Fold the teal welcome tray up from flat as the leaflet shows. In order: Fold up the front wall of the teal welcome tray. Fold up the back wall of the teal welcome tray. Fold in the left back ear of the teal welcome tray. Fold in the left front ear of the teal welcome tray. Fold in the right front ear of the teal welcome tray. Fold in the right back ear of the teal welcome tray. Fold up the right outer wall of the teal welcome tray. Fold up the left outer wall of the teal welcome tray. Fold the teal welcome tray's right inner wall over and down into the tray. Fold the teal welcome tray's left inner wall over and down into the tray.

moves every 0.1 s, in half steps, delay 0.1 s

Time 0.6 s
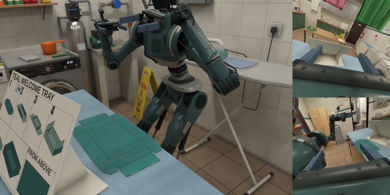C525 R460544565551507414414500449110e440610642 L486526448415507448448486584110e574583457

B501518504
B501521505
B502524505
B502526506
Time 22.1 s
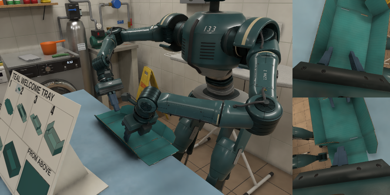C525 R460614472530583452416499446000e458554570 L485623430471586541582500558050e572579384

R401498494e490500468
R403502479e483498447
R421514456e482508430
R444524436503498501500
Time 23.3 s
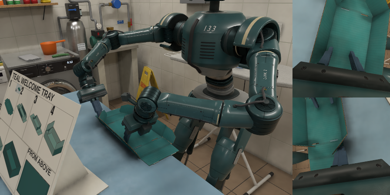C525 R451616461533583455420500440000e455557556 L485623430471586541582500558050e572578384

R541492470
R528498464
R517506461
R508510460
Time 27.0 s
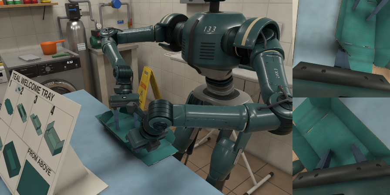C525 R476620444504586449400499491059e453552541 L491618408469583546584501554000e582576380

L486492549
L477498539
L469506529
L465510522
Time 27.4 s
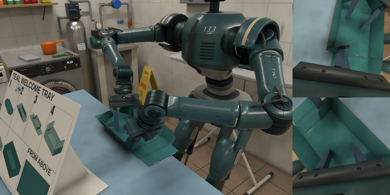C525 R476620444504586449400499491059e453552541 L486617417469583547584501554000e577576381

L470510512
L482510504
L520502489500494500500
L560494477500486500500e572488475
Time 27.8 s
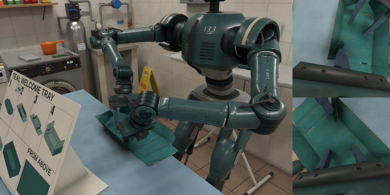C525 R476620444504586449400500491059e453552541 L484618418469583546583500555000e575577382

L581492463e591480471
L586496460
L591496471
L596496486
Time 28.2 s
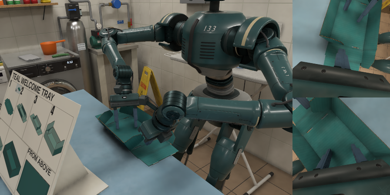C525 R476620444504586449400499491059e453551541 L501617411466583544580501559000e591574378

L597496502
L592500519
L578512540
L555524560501498497500
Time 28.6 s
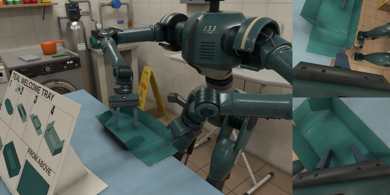C525 R476620444504586449400499491059e453551541 L522616414466583544580501559000e612568377

L521530571501492497500
L491526564502488499500
L467514515500490500500
L452502467
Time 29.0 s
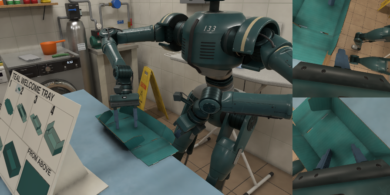C525 R476620444504586449400499491059e453551541 L523621426463583542576501565000e614571378

L443488461
L441480481
L444480503
L449484518
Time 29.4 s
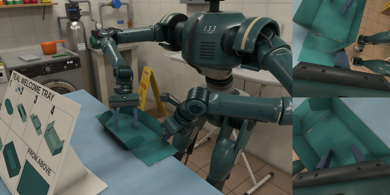C525 R476620444504586449400499491059e453551541 L513619421464583542576500565000e606573378

L459492528
L471498533
L483506537502500499500
L489510539
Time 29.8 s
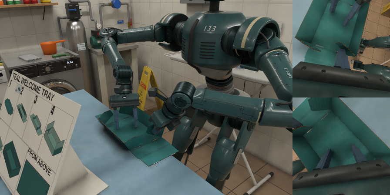C525 R476620444504586449400499491059e453551541 L505617429464583542576500565000e594577379

L498510532e486504502
L502508518
L498500480501506502500
L499494446503510503500
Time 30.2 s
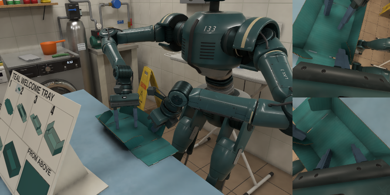C525 R476620444504586449400499491059e453551541 L504618432464583543577500564000e593577379

L516492426506506504500
L537498419508500506500
L551502418509498508500
L558504425508498506500
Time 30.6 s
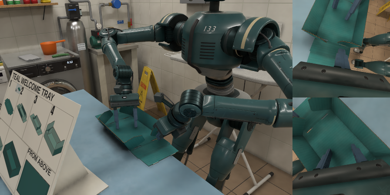C525 R476620444504586449400499491059e453551541 L512617415461579548578501562000e607573378

L566508432508496506500
L568510442508496506500
L543508465
hold
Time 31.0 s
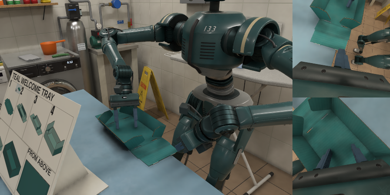C525 R476620444504586449400499491059e453551541 L524618404457575551577500564000e620568379

hold
hold
L502534499
L501564502
